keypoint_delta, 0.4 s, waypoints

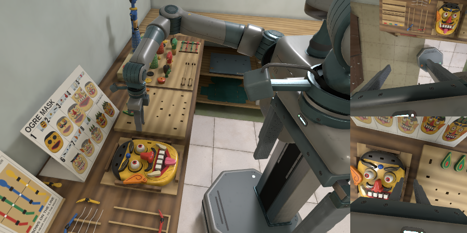R -137 714 710, -1 100 -1, 11 1 99, 35. L 168 327 189, 0 100 0, -11 0 99, 128. Base. Camera 795, 1 68 73, 100 -2 0

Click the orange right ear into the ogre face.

R492500616496501487508501513 L500500500499501500499501500 B500500500
